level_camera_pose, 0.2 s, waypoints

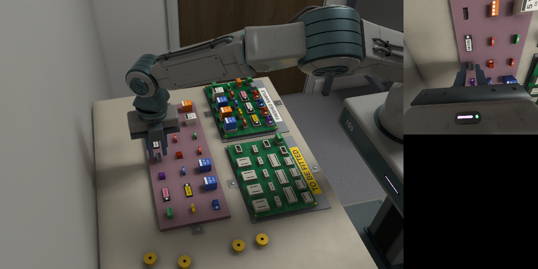R -110 698 635, 1 100 0, 98 -1 22, 22. Base. Camera 730, 0 71 70, 100 0 0
R473674409501600500598499522022 B500500500

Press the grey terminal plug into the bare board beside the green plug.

R473678409501600499597500523022
